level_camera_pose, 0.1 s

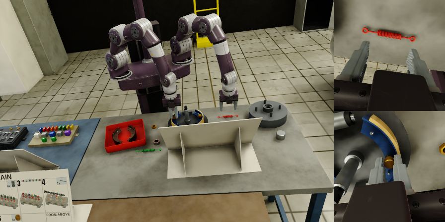R -79 812 1178, 0 100 -1, -100 0 7, 17. L 223 835 1227, 1 97 26, -100 -1 6, 65. Base. Camera 1773, -8 55 83, 99 15 0
R480703545500600499400500507017 L556709557501597526400499506065 B500500500

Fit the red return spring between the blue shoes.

R480704545500600499400500507000
